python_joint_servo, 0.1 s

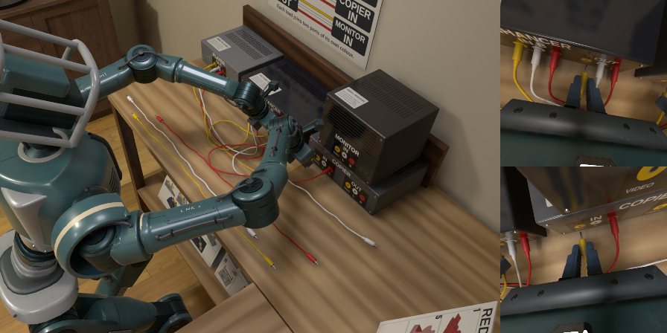R joints 103 26 -113 75 81 -57 55, 656 -150 49, 51 1 -86, 1 -100 -1, 11. L joints 98 5 -106 60 -102 64 -117, 658 10 49, 51 0 -86, 2 -100 1, 11. Torso joints 256. Base. Camera 1 -793 993, 39 55 -73, 83 -56 2
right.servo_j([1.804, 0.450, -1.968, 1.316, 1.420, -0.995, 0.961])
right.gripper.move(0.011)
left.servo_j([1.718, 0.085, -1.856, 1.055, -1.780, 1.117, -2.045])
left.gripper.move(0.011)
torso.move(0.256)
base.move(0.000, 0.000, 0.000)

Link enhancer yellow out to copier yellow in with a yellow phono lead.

right.servo_j([1.805, 0.450, -1.968, 1.317, 1.420, -0.996, 0.963])
right.gripper.move(0.000)
left.servo_j([1.718, 0.087, -1.855, 1.054, -1.778, 1.116, -2.048])
left.gripper.move(0.000)
